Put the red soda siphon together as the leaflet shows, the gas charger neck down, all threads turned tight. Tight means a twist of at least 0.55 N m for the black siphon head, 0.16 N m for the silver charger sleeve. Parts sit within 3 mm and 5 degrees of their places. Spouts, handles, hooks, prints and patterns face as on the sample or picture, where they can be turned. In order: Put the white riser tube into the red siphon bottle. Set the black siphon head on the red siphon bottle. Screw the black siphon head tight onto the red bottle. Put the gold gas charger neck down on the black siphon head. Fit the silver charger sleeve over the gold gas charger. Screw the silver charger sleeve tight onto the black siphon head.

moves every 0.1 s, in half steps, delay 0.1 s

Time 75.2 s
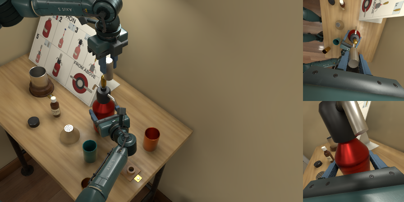C548 R480712420452524585587500549083e476684307 L486651412500600501571499571029e414614425

L476514524
L479518521
L488530512
L496538505
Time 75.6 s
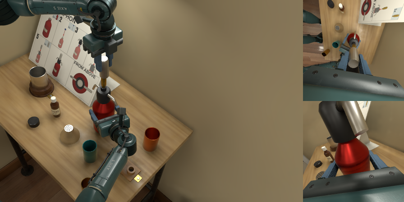C548 R480712420452524585587500549083e476684307 L482654417501600501571499571029e409616428

L500544500
L500542500
L500538500
L500532500
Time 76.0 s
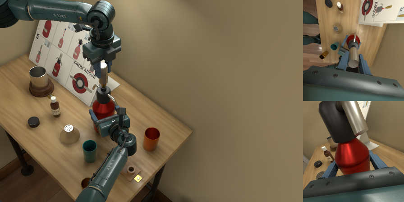C548 R480712420452524585587500549083e476684306 L481663417500600501571499571029e409620430

L500518500
L500506500
hold
hold
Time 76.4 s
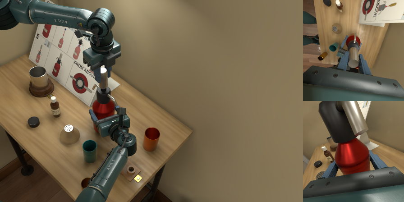C548 R480712420452524585587500549083e476684307 L481667417500600501571499571029e408621430

hold
L500502500
L500504500
L500508500
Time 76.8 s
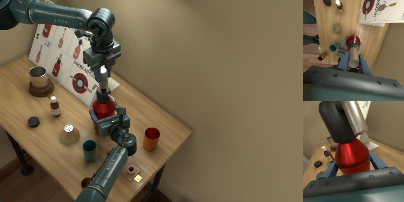C548 R480712420452524585587500549083e476684307 L482667417500600501571499571029e408621430

L502510501
L502510501
L500508500
L498508499
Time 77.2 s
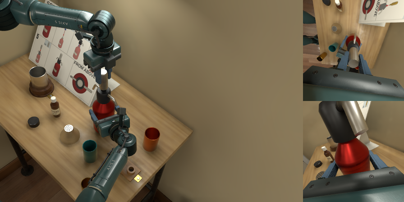C548 R480712420452524585587500549083e476684307 L482669417500600501571499571029e408622430

L500510500
L500510500
L500510500
L500500500
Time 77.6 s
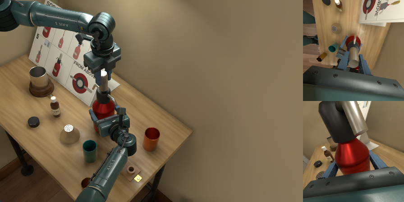C548 R480712420453524585587500549083e476684307 L482670417500600500571500571029e409623430

hold
R500500500
R500500500500500500500
hold
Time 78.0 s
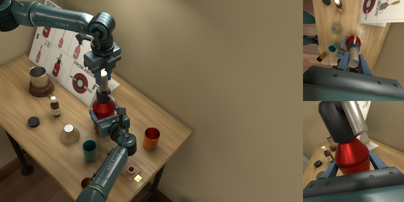C548 R480712420452524585587500549083e476684306 L482670417500600500571500571029e408623430

hold
L500500500500522500500
L500502500500558500500
L500502500500584500500
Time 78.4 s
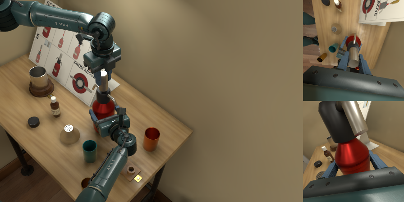C548 R480712420452524585587500549083e476684306 L482670417500600500578500562029e409623430

L500502500500592500500
L500502500502596501500
L500504500502594501500
L500504500502594501500
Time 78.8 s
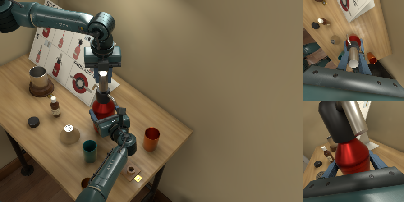C548 R480712420452524585587500549083e476684306 L482670417500600500600500500029e409625431

L500502500502596501500
L500502500502594501500
L500502500502594501500
L500504500502592501500
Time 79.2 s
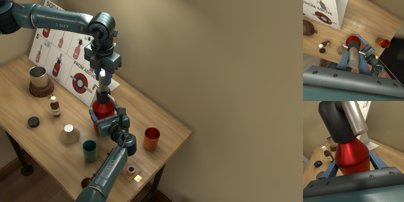C548 R480712420452524585587500549083e476684306 L482670417500600500571500429029e409626431

L500502500502594501500
L500502500502596501500
L499502502502596501500
L499504502503594499500
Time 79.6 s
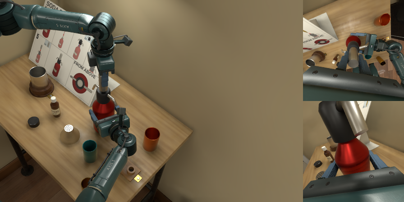C548 R480712420452524585587500549083e476684306 L482670417500600500518500402029e409627431

L499502502503594499500
L500502500502594501500
L500502500502592501500
L499502502502596501500
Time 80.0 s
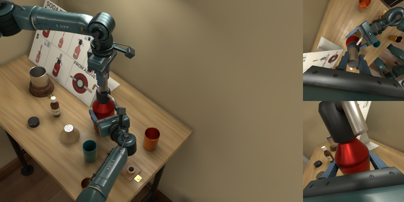C548 R480712420452524585587500549083e476684306 L482671417500600499451500413029e409628431

L499502502503594499500
L499502502503594499500
L500502500503594499500
L502502501503594499500
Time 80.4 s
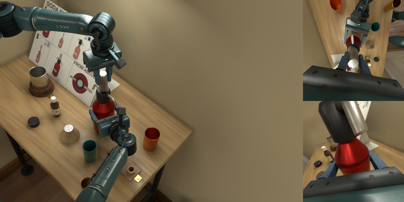C548 R480712420452524585587499549083e476684306 L482671416500600499407500464029e409629431

L502502501503596499500
L501502503503594499500
L499502502503594499500
L500502500503594499500
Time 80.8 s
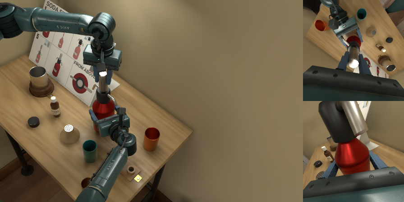C548 R480712420452524585587500549083e476684307 L482671417500600499409500541029e410629431

L502502501503594499500
L502502501503594499500
L502502501503596499500
L500502500503594499500
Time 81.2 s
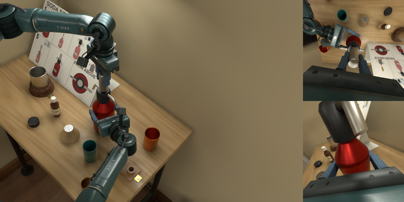C548 R480712420453524585587500549083e476684306 L482671417500600500455500590029e410630431

L500502500500580500500
L500502500500544500500
hold
hold
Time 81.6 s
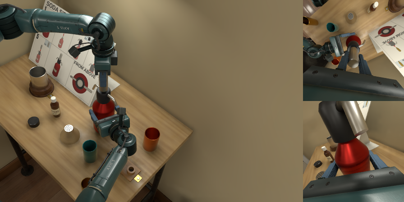C548 R480712420453524585587500549083e476684306 L482671417500600500491500600029e410630431

L500502500500500500512
hold
hold
hold
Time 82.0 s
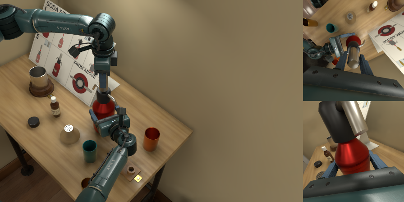C548 R480713420452524585587500549083e476684307 L482671417500600500491500600041e410631431

hold
hold
L500498500500454500500
L500498500500410500500
L500498500498390499500
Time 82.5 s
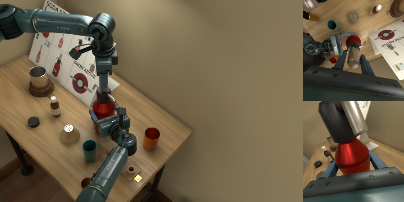C548 R480713420452524585587500549083e476684307 L482671417500600500460500592041e410630431

L500498500499388497500
L500498500498390499500
L500498500500390500500
L500498500500390500500
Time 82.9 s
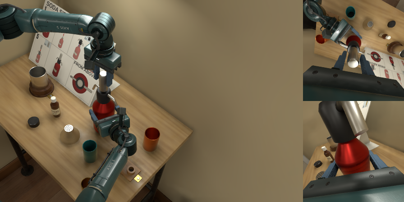C548 R480713420452524585587500549083e476684307 L482670417500600500406500534041e410630431

L500500500498390499500e500494500
L500500500498390499500
L499500502498390499500
L500500500498390499500
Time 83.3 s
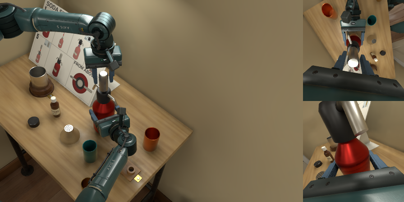C548 R480713420452524585587500549083e476684307 L482670417500600500411500455041e410629431

L500500500500390500500
L500500500500390500500
L500500500500388500500
L500500500498388499500e496490500
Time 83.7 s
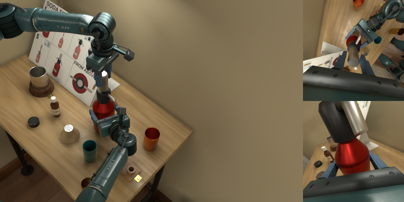C548 R480713420452524585587500549083e476684307 L482670417500600500472500404041e410629431

L500500500498390499500
L500498500498390499500
L500500500500390500500
L500500500500388500500
